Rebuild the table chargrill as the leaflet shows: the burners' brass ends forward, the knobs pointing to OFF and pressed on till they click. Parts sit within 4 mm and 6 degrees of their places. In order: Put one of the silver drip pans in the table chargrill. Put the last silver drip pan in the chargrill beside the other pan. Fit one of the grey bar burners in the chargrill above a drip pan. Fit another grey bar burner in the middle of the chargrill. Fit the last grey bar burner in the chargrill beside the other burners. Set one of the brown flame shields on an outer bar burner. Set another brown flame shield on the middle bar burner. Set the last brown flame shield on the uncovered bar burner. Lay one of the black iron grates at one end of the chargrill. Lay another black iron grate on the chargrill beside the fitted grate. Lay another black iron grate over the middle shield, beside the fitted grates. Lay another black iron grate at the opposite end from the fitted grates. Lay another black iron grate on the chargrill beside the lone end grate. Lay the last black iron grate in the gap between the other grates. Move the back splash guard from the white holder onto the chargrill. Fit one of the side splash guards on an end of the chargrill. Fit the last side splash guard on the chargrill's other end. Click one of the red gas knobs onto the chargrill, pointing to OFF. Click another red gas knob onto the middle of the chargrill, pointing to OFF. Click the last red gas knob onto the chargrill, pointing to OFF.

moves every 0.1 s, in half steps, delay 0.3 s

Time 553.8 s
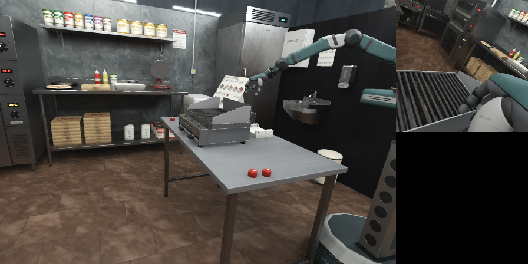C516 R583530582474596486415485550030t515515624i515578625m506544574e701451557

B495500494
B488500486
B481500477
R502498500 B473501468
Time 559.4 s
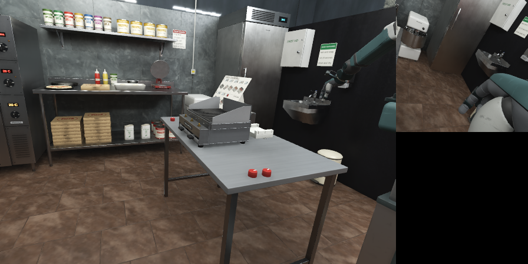C516 R681530560481596522530484594030t515515624i515578625m506544574e686451441

R498500500 B456500486
B464500486
B472500489
B482500493
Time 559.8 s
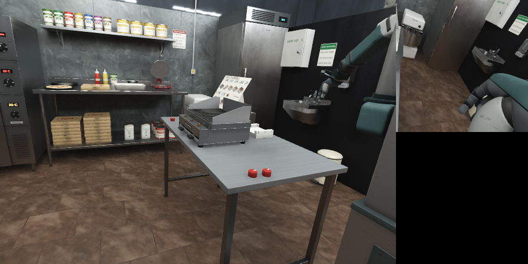C516 R670530549482596523536484592030t515515624i515578625m506544574e668451429

B491500496
hold
hold
hold
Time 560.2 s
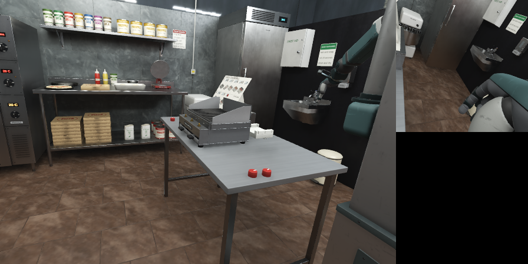C516 R666530544483596524538484591030t515515624i515578625m506544574e658451424

hold
hold
hold
hold
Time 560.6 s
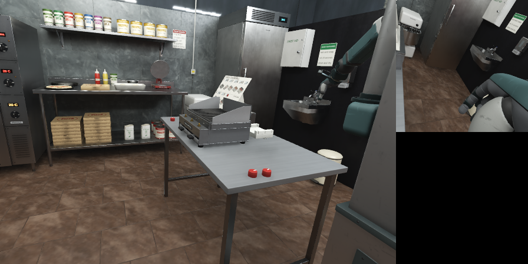C516 R667531544483596524538485591030t515515624i515578625m506544574e658451424

B498500498
B494500495
B490500492
B486500489
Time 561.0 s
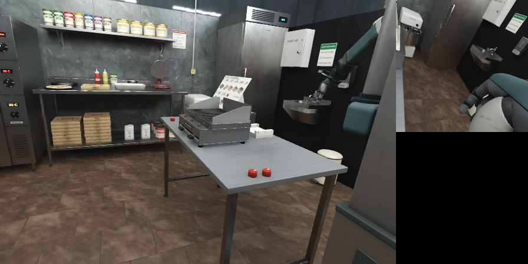C516 R667531544483596524538485591030t515515624i515578625m506544574e658451424

B483500486
B479500483
B475500480
R500498498 B472501477
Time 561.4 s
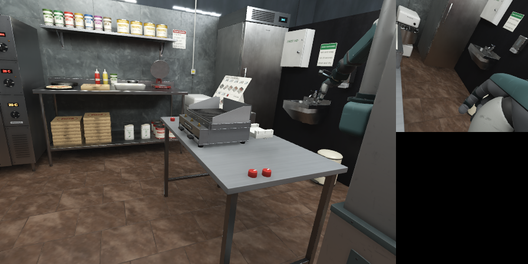C516 R667531542483596524541485590030t515515624i515578625m506544574e656451422

B468501474
B465501473
B462501471
R500500500 B459501467
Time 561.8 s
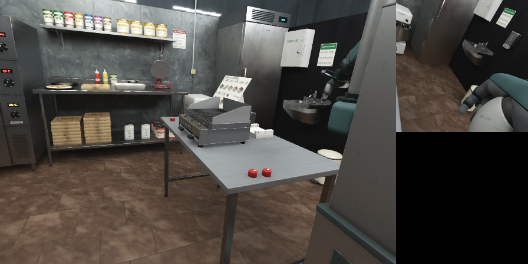C516 R670530535485596525547485587030t515515624i515578625m506544574e651451417

B455501464
B453502462
B449502459
B447502458
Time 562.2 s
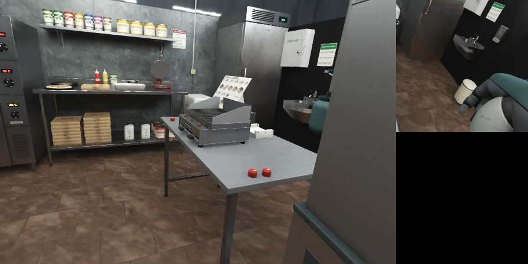C516 R672531526487596526554485583030t515515624i515578625m506544574e642451410

B444502456
B442503454
B439503452
B437503451
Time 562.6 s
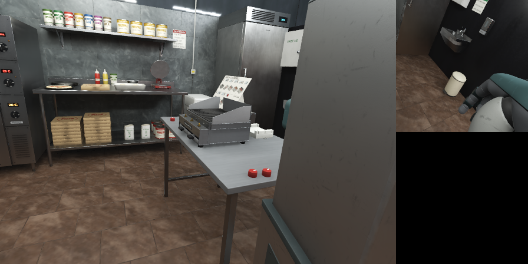C516 R673531513491596528564485575030t515515624i515578625m506544574e630451402

B435503450
R500500498 B433503447
B431504446
B430504444
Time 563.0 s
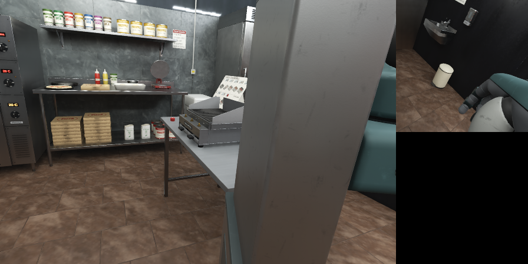C516 R673531498495596529575485565030t515515624i515578625m506544574e614451395

B428504444
B427504443
B425504441
B425504441
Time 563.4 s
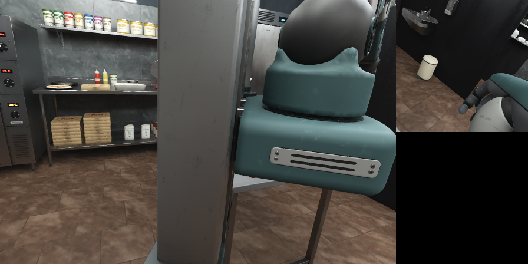C516 R669531481500596529584484551030t515515624i515578625m506544574e594451389

B424505440
B424505440
B423505441
B423505441
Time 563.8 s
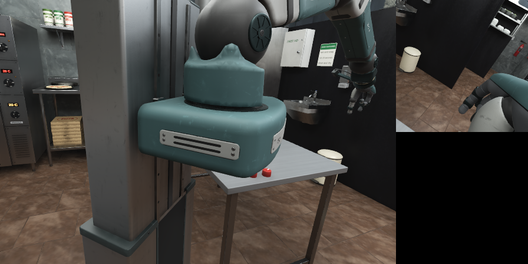C516 R663531464505596529592484535030t515515624i515578625m506544574e572451387

B424505441
R502500498 B424505441
B424505441
B424505441
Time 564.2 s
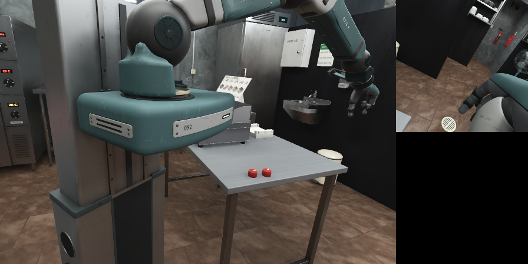C516 R653530448510596527597484518030t515515624i515578625m506544574e550451389

B425505443
B426504444
B428504445
B430504445
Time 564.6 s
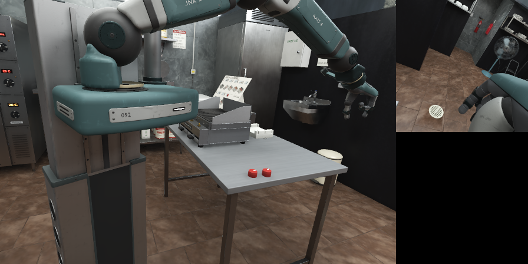C516 R640530433515596525599484499030t515515624i515578625m506544574e528451394

B430504446
B432504449
R500500502 B434504450
B436503452
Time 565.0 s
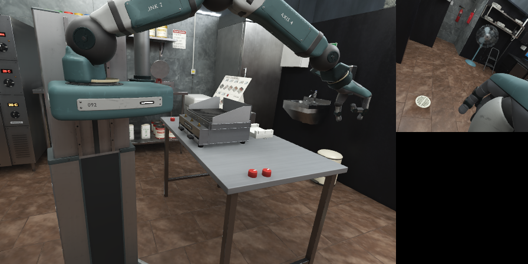C516 R626530422519596522597484482030t515515624i515578625m506544574e509451404

B438503455
B440503456
B443502458
B445502460
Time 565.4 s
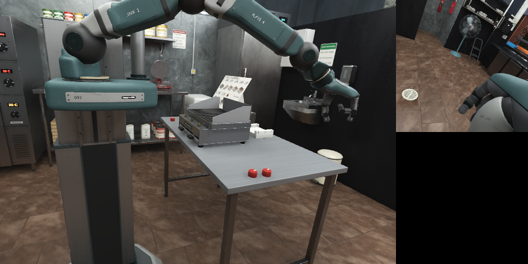C516 R611531415523596519593485467030t515515624i515578625m506544574e492451415

B448502461
B451502463
R500500500 B454501466
B456501468
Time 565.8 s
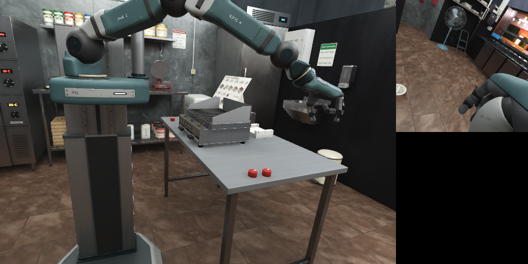C516 R598531410525596515588484455030t515515624i515578625m506544574e480451427

B460501470
B463501472
R500500498 B466501475
B470501478
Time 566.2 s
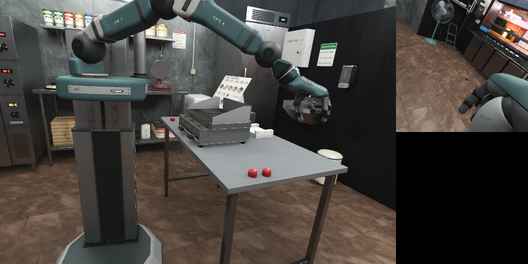C516 R587531408526596512582484445030t515515624i515578625m506544574e471451438

B473500481
B477500484
R502500502 B481500485
R500500500 B484500486
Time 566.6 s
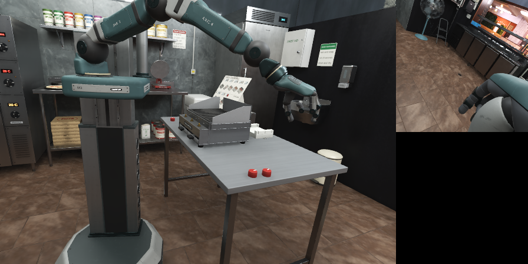C516 R579530407527596510578484439030t515515624i515578625m506544574e466451447

B488500490
B491500492
B495500495
hold
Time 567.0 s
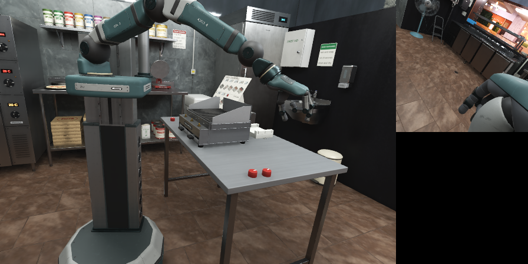C516 R575531408528596509575485436030t515515624i515578625m506544574e463451452

hold
R495516513504502498500 B500500500
R491534531506504497500
R487550547509504495500
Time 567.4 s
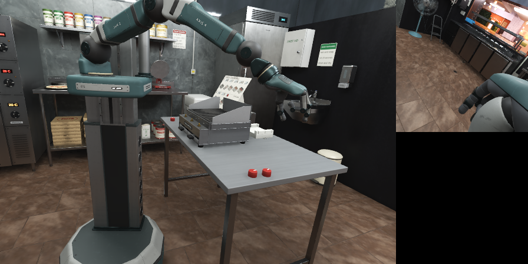C516 R574531409528596509575485435030t515515624i515578625m506544574e462451454

R484564555513506493500
R481572560515508494500
R481576566515508492500
R482576569515508492500
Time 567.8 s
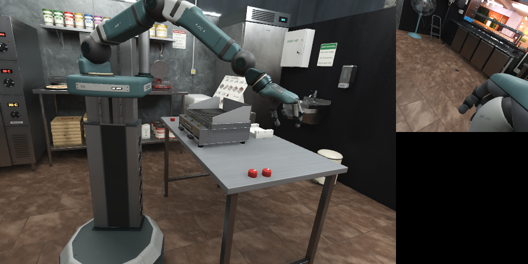C516 R572539416531594514572486433031t515515624i515578625m506544574e463450456

R481576566517508494500
R480578568517506494500
R480578568517506494500
R482576569517506494500
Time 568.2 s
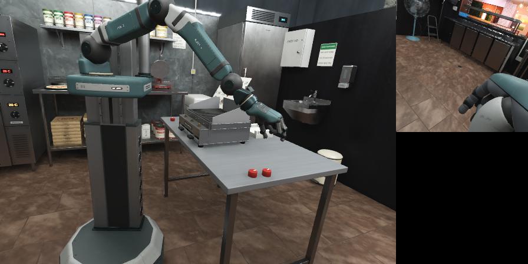C516 R568555430537590522568490427031t515515624i515578625m506544574e465452459

R483576565515506494500
R484572555513504495500
R487568543510504497500
R493556527506502499500
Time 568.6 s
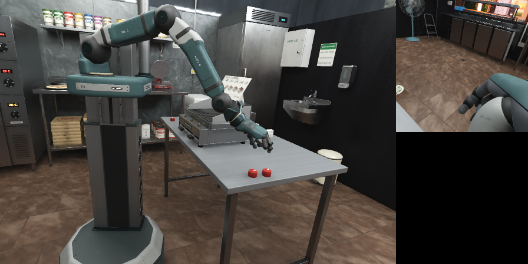C516 R565571445543585531564496423031t515515624i515578625m506544574e469459463

R497540510
R500520502
hold
hold
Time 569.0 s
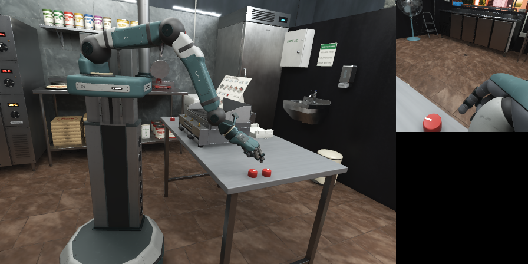C516 R562585453545582536562500422031t515515624i515578625m506544574e473468466

hold
R498518500498498502500
R498538500498496504500
R500548500
R500550500498498502500
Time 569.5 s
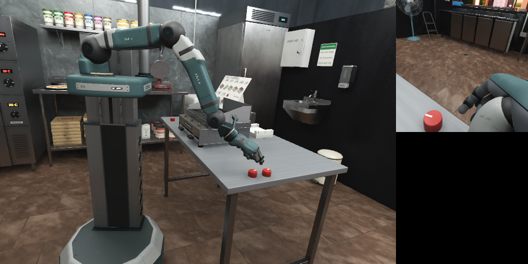C516 R563586453545582536562500422031t515515624i515578625m506544574e473471466

R498542500
R498530500500500500500
R500516500
hold
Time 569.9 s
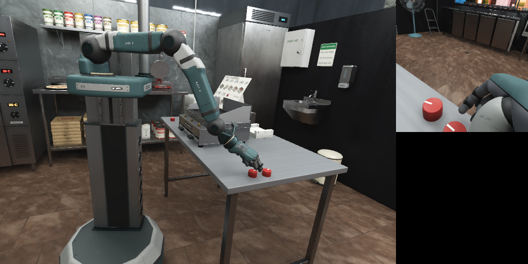C516 R562596453542584535564500423031t515515624i515578625m506544574e475479466

hold
Rt500506500i500495500
hold
Rt500506500i500495500
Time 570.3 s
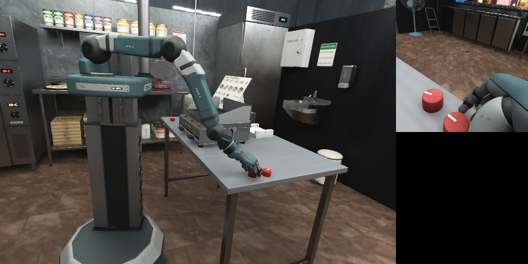C516 R562600453542584535564500423031t515515624i515578625m506544574e475483466

Rt500504500i500496500
Rt500504500i500496500
Rt500499500i500498500
Rt501509498i501491498m500500499
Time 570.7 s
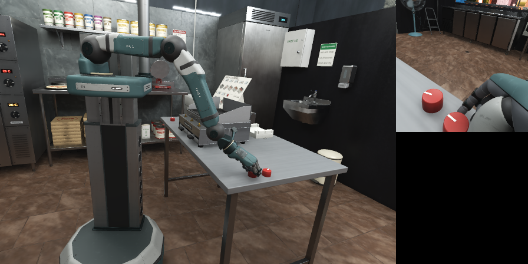C516 R562600453542584535564500423022t515521624i515573625m506544574e475483466

Rt501519495i502482495m500500497
Rt502527492i503475492
Rm500500497
Rt502527492i503474492m500500497
Rt503527491i504473491m500500497
Rt503528491m500500497
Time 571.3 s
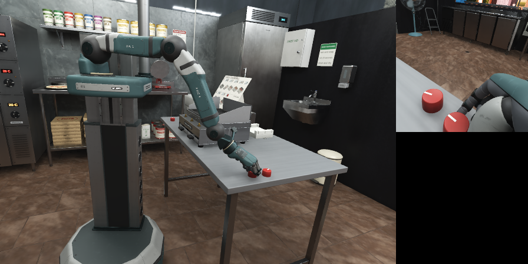C516 R562600453542584535564500423018t515524624i516570625m506544571e475483466

Rt503529490m500500497
Ri502472490m500500497
Rm500500497
hold
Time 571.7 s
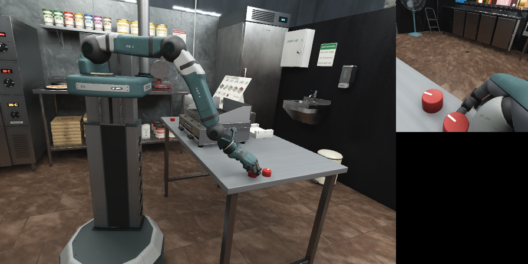C516 R562600453542584535564500423018t515524624i517570625m506544568e475483466

Rm500501498
R500502500
hold
hold
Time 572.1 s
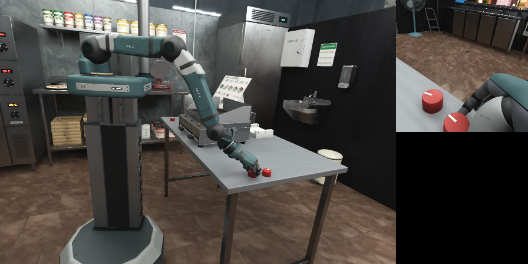C516 R562600453542584535564500423017t515524624i514570625m506544564e475483466

R500480500
R498456498
R495430493500502500500
R487416489
R476412477500504500500
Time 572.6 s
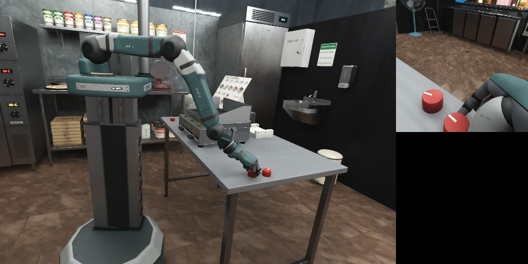C516 R562599453542584535564500423018t515524624i514570625m506545563e475482466

R467412468500506500500
R464412464500508500500
R460412463500508500500
R453414467500508502500
